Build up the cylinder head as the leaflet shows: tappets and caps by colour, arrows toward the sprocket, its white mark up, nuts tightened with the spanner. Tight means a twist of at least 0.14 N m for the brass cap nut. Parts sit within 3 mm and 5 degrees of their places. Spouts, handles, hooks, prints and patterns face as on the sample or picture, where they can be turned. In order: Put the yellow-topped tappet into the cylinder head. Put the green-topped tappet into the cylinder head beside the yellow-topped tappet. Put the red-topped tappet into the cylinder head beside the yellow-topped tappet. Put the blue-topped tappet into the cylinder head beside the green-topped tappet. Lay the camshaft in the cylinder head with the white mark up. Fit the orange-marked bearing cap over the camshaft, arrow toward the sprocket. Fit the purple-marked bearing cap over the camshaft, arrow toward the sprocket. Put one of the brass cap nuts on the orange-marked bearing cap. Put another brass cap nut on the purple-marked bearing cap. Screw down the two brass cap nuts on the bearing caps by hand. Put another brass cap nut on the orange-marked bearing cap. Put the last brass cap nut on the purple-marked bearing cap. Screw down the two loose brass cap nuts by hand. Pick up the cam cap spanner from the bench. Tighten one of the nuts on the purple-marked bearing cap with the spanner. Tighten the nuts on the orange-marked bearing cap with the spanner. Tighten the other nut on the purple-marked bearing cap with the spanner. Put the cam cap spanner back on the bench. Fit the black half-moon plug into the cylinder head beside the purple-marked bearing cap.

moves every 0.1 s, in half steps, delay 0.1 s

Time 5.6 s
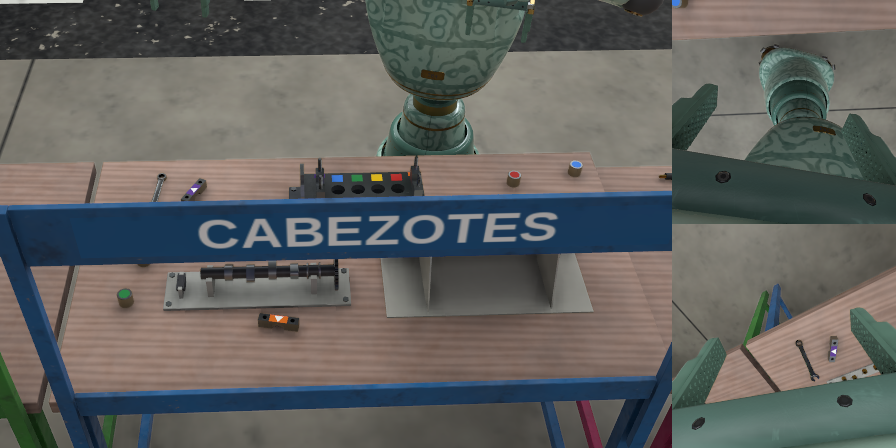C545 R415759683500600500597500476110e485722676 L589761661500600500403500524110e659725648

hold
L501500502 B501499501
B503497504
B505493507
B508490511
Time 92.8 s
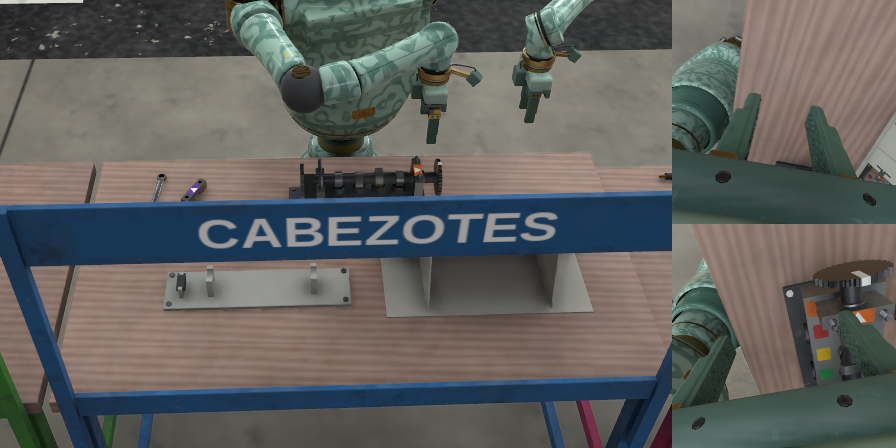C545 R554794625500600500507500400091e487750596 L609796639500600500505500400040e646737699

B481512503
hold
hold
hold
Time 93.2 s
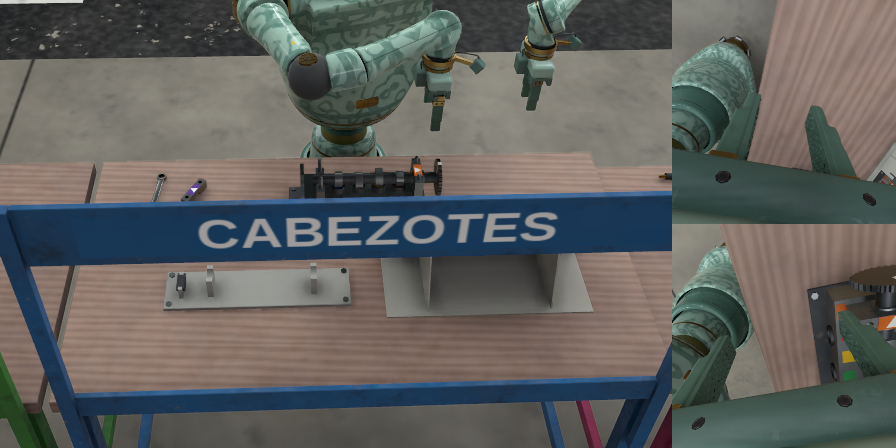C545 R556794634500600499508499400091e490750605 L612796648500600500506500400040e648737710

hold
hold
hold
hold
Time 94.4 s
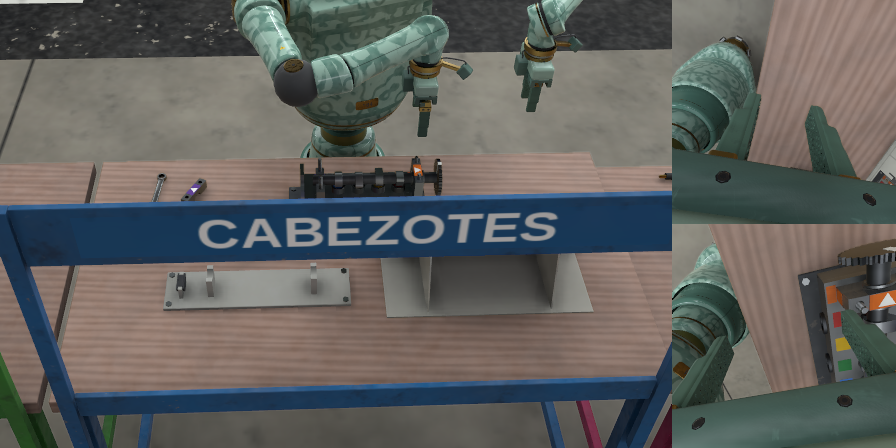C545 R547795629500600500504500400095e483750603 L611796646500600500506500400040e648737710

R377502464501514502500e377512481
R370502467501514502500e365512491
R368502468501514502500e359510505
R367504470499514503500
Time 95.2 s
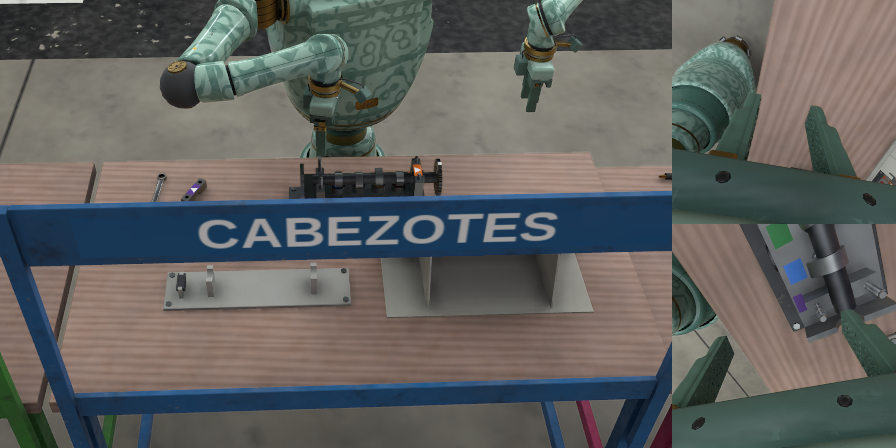C545 R497797617501600500485500401095e427754605 L611796646500600500506500400040e648737710

R370532485501514502500
R372538489499514503500
R372544492498516501500
R372548496498516501500
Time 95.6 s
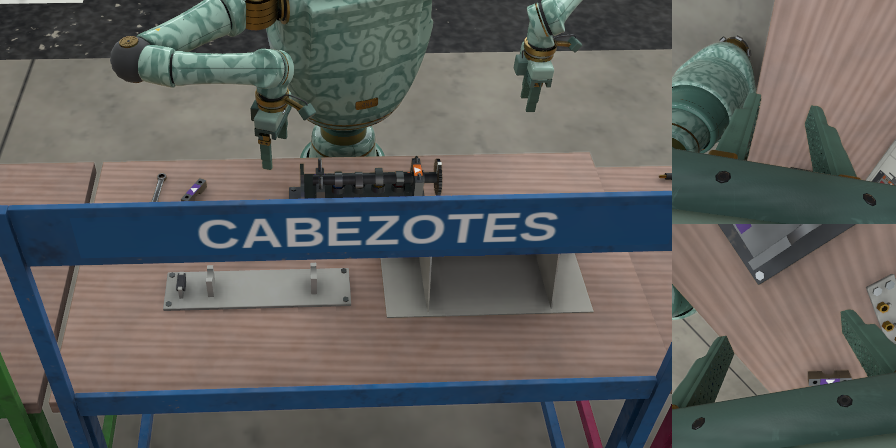C545 R467805613500600500474500404095e399753625 L611796646500600500506500400040e648737710

R375552499500514500500
R379556501501512502500
R381558502499512503500
R395554505498512501500e482478574
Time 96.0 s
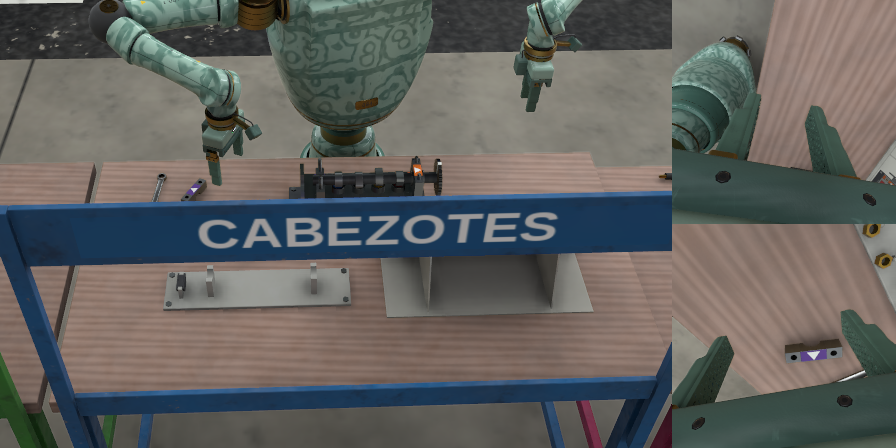C545 R444815613501600501465501406095e384747651 L611796647500600500506500400040e648737710

R412546505498510501500
R437534503498508501500
R457524504
R478512503500502500500
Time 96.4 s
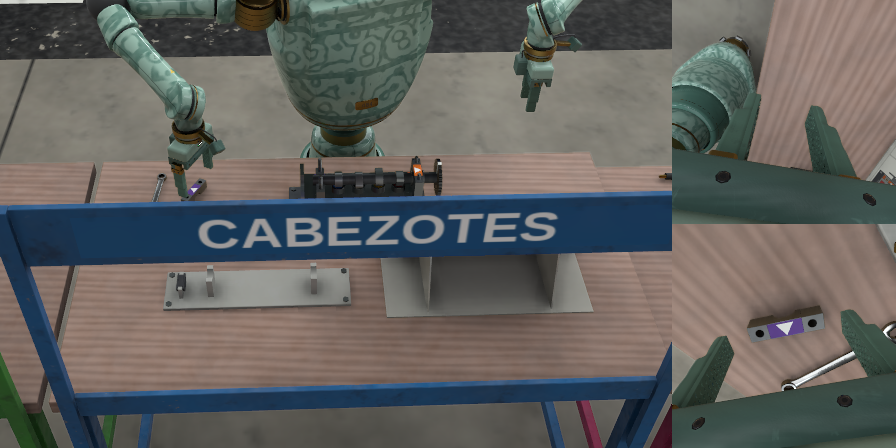C545 R424826613500600500458500409095e381742663 L611796647500600500506500400040e648737710

hold
hold
hold
hold
hold
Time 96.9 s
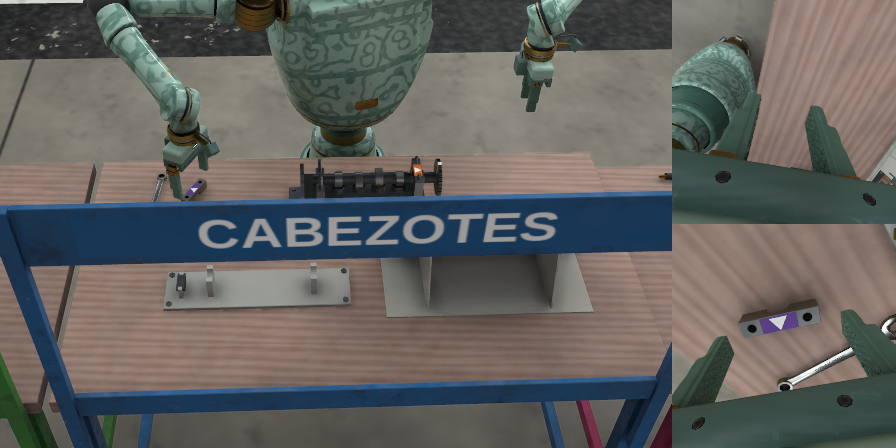C545 R422827614500600500458500409095e381742665 L611796646500600500506500400040e648737710

R503500501
hold
R502500499
hold
hold
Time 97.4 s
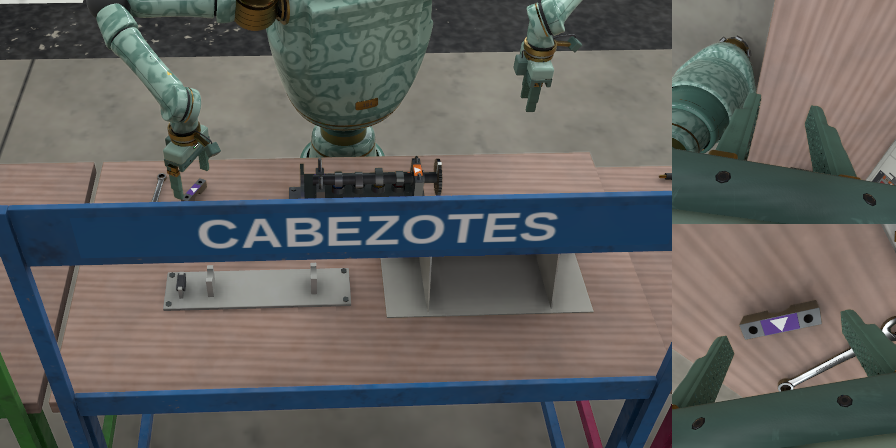C545 R423827614500600500458500409095e381742664 L611796646500600500506500400040e648737710

R499508506
R498520508
R498530508
R499534506
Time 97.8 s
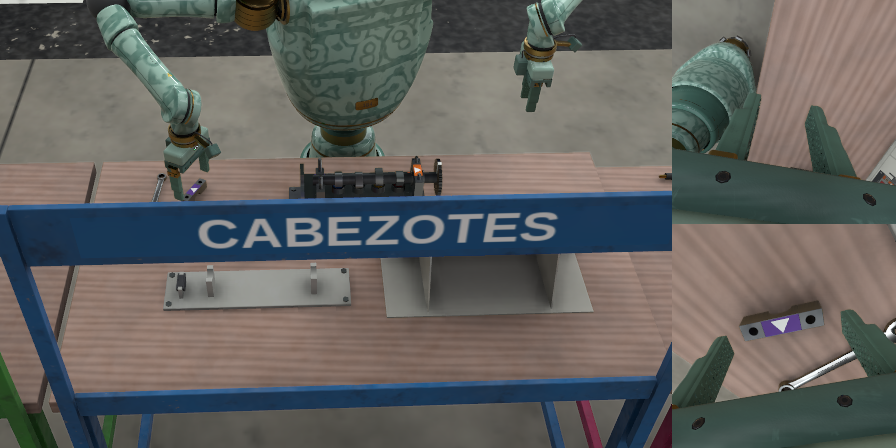C545 R423829614500600500458500409095e381742664 L611796647500600500506500400040e648737710

R501532504
R501526502
R498514501
hold
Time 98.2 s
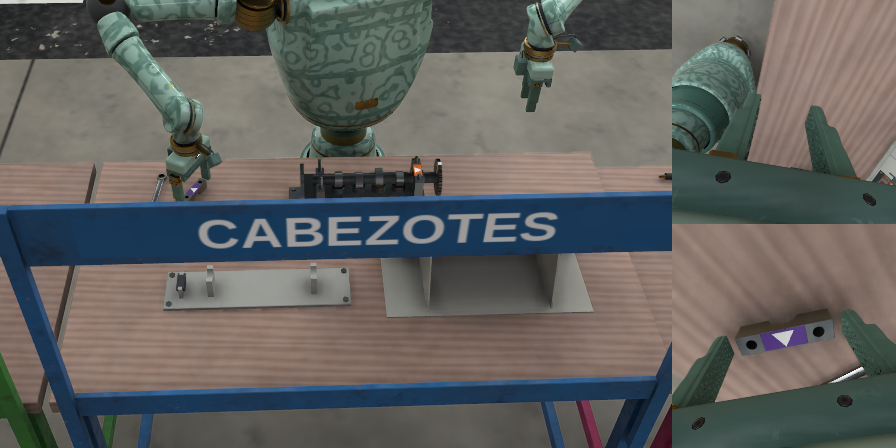C545 R423835615500600500458500409095e381744661 L611796646500600500506500400040e648737710

hold
R501498502500500500477
hold
R500500500
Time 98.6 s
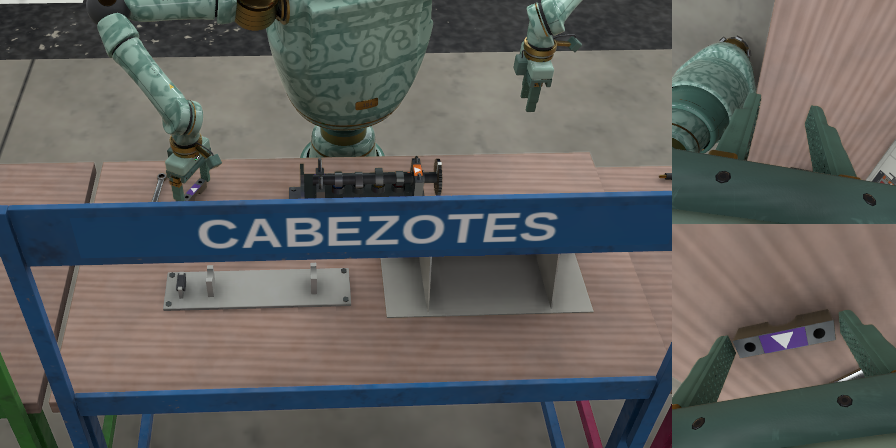C545 R423836615500600500458500409079e381744661 L611796647500600500506500400040e648737710

hold
R500500500500500500492
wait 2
R500482500
R504464499500504500500
R517442496498518501500
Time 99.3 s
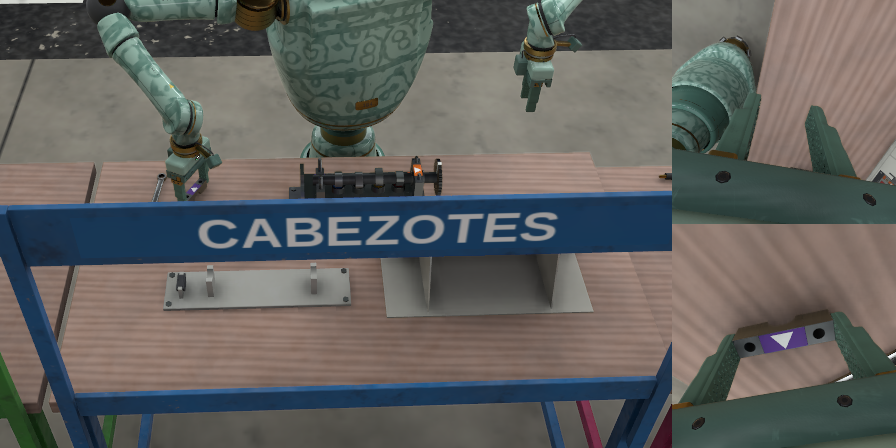C545 R423836615500600500458500409079e381743661 L611796646500600500506500400040e648737710

R534428494501534502500e497502507
R554422488501556502500e502514484
R571424484500574500500e508518461
R582430482500582500500e513522441
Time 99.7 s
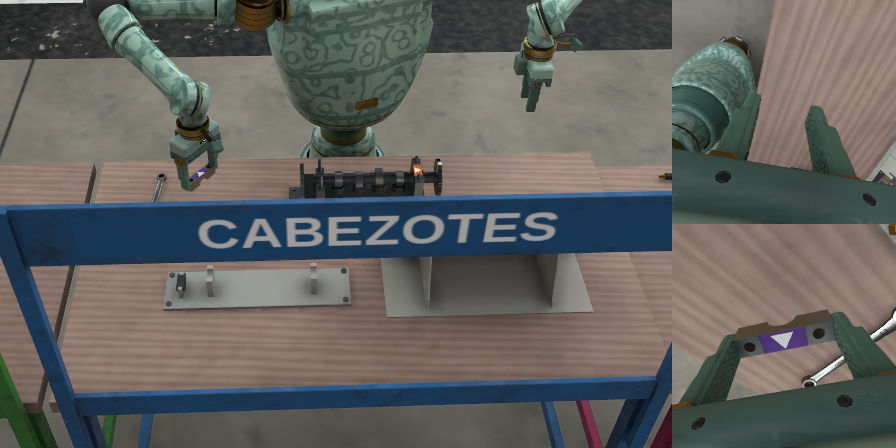C545 R429821614500600500437500422079e381743662 L611796647500600500506500400040e648737710

R584438482500584500500
R584446482501586502500
R583452483501584502500
R583456483500586500500
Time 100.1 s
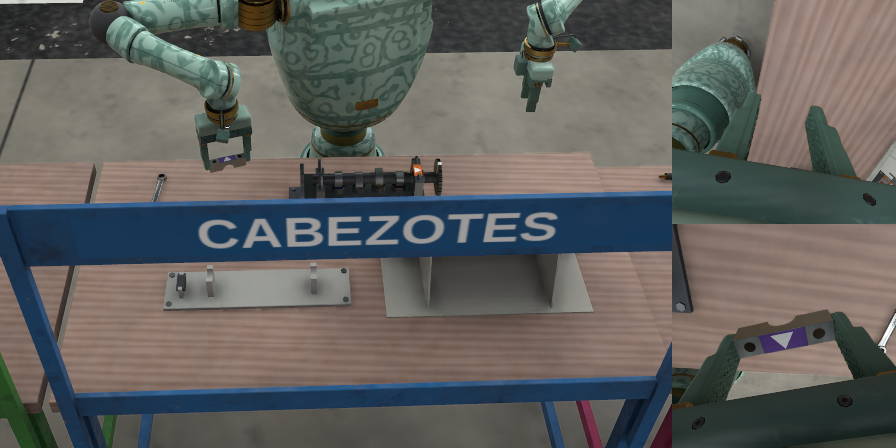C545 R446808610499600500404499472079e385748648 L611796646500600500506500400040e648737710

R581462485500586500500
R583466483500586500500e554508416
R583470483500584500500
R581474485500584500500
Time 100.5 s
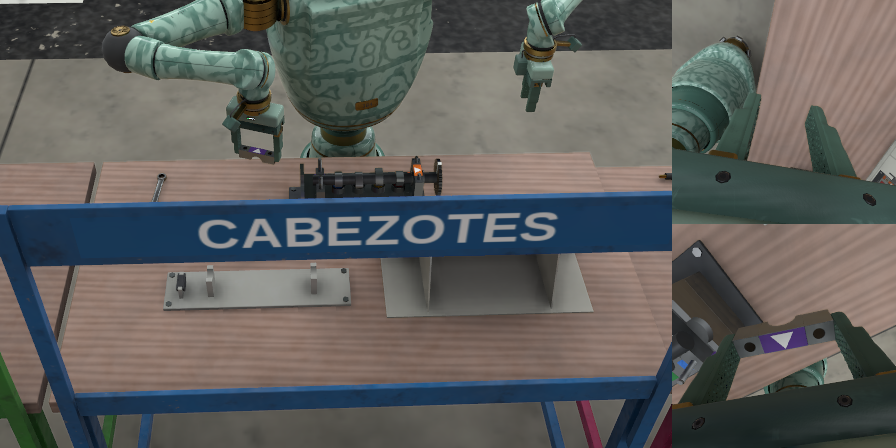C545 R461801607500600500404500527079e395751629 L611796646500600500506500400040e648737710

R583478483500586500500
R580486483500586500500
R578494484501584502500
R570504487499576503500
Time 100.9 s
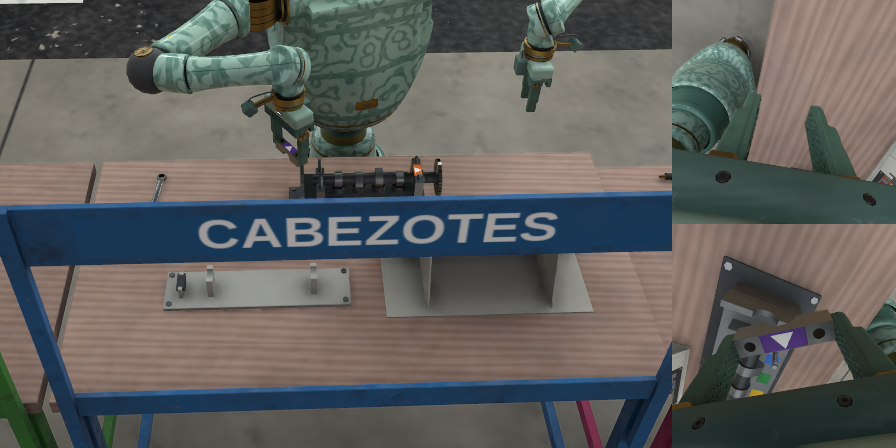C545 R479795603500600500438500578079e410753614 L611796646500600500506500400040e648737710

R562512488498564501500
R545518492499548498500
R528518496499530498500
R512510499500514500500
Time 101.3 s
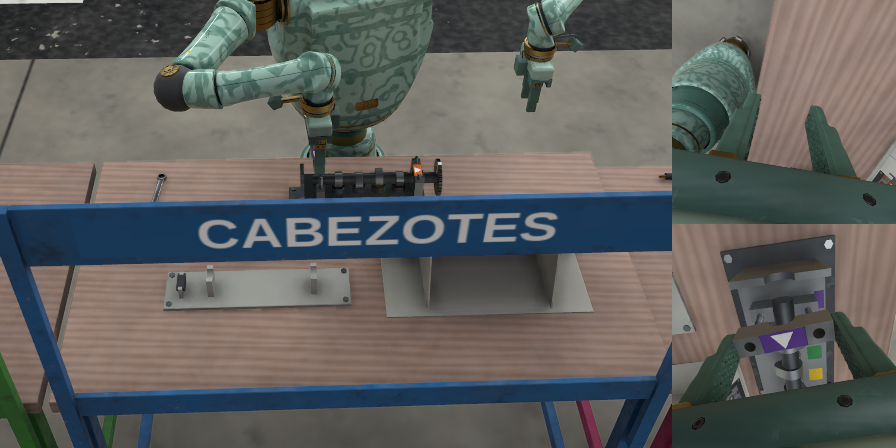C545 R494797600500600500488500599079e424758607 L611796646500600500506500400040e648737710

R503502501500504500500
hold
hold
hold
hold
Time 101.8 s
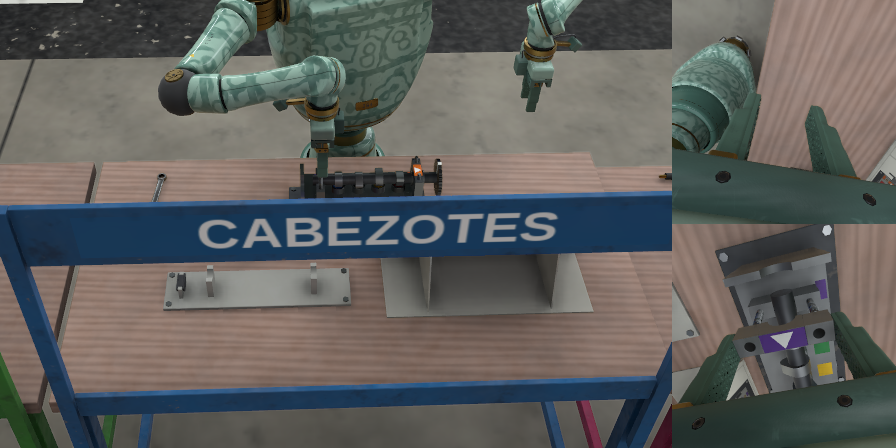C545 R496799600500600500494500600079e425759606 L611796646500600500506500400040e648737710

hold
hold
hold
R498498501
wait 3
R498502501
R495506503497502499500
R496508505496502501500
R498508504
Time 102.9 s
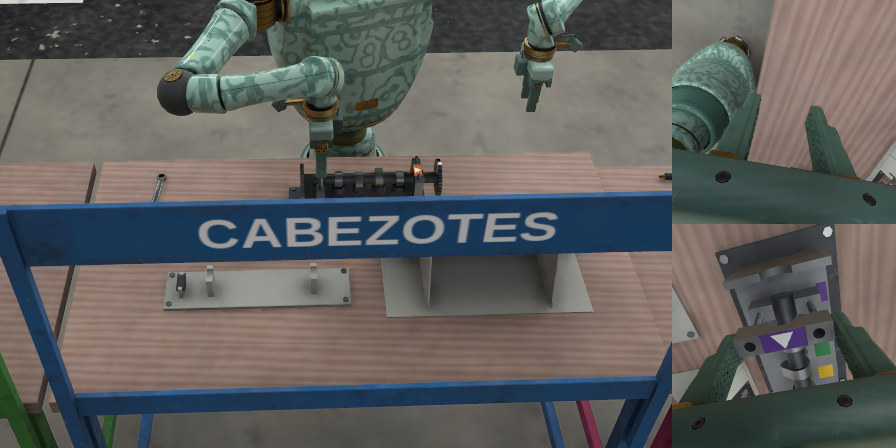C545 R495800600501600499495501600079e424760607 L611796646500600500506500400040e648737710

R498510501
R498510501
R500510500
R500510500
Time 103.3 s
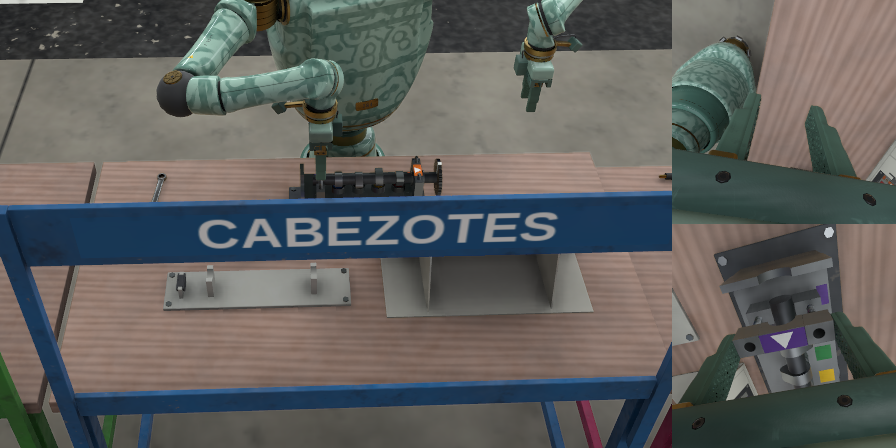C545 R495802601500600498495502600079e424761607 L611796646500600500506500400040e648737710

R498508501
R498508501
R498510501
R498510501
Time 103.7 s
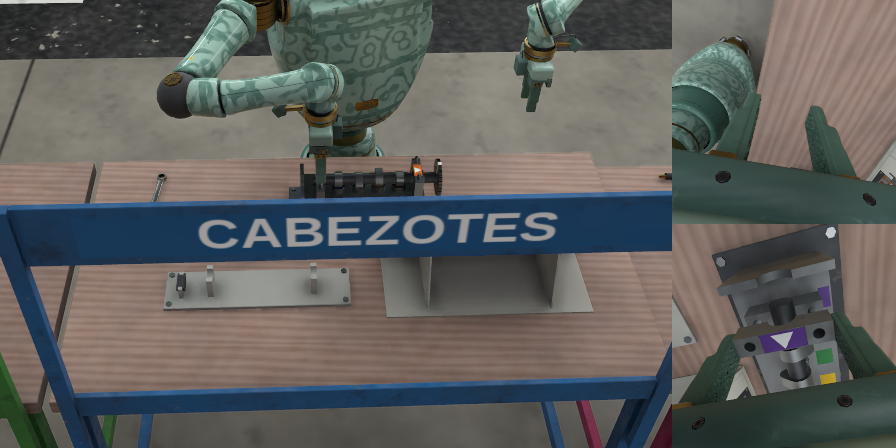C545 R495804601500600498495502600079e424762607 L611796646500600500506500400040e648737710

R498510501
R500508500
R498510501
R498510501
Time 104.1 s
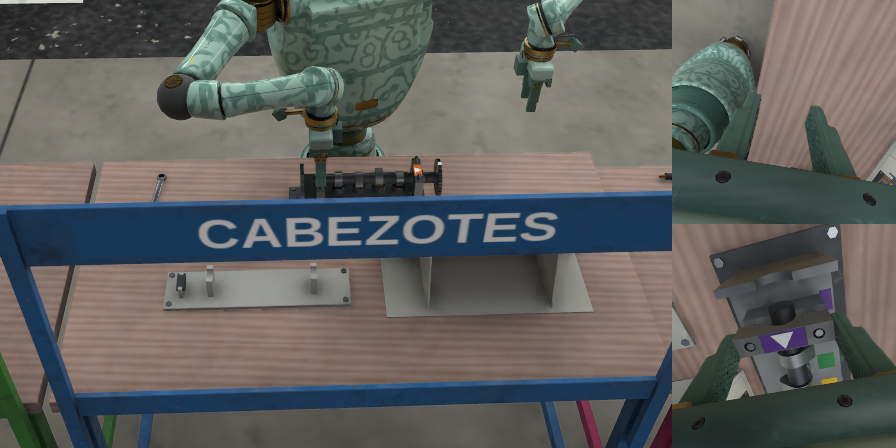C545 R495806600500600498495502600079e424763608 L611796646500600500506500400040e648737710

R498510501
R498508501
R498508501
R498510501
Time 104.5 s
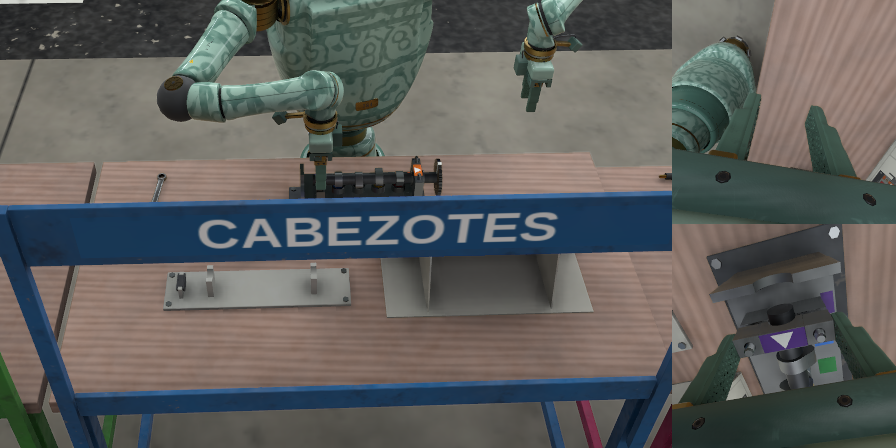C545 R495808601500600498495502600079e423764608 L611796646500600500506500400040e648737710

R498508501500500500512
R498504501
hold
hold
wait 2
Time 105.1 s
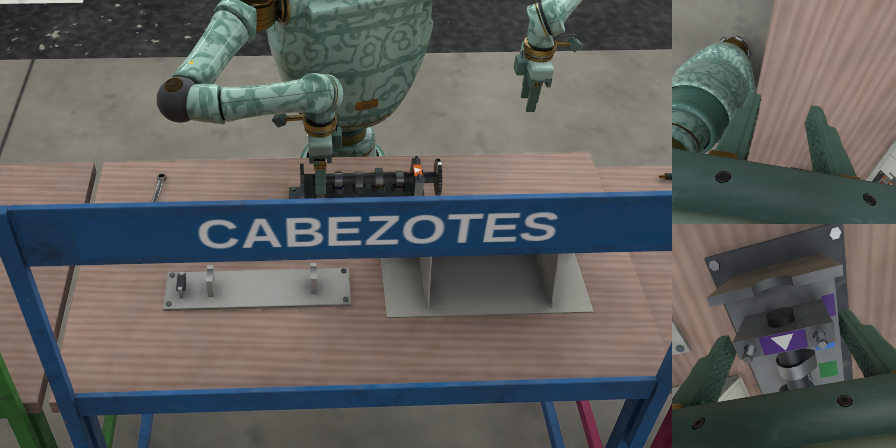C545 R495810601500600498495502600091e423765608 L611796646500600500506500400040e648737710

R500484500
R500464500
R500438500500498500500
R492424498500492500500
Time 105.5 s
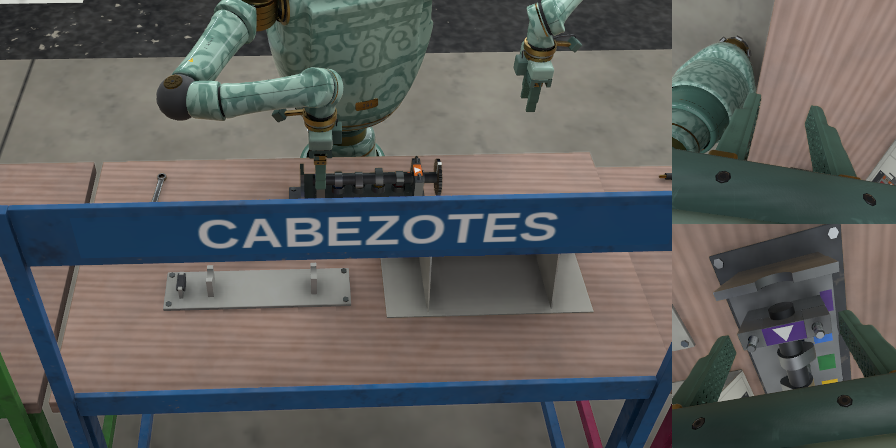C545 R495805601500600498495502600091e423764608 L611796646500600500506500400040e648737710

R466442489500466500500
R439478481502440499460
R424512476502424499460
R420536474502420499460
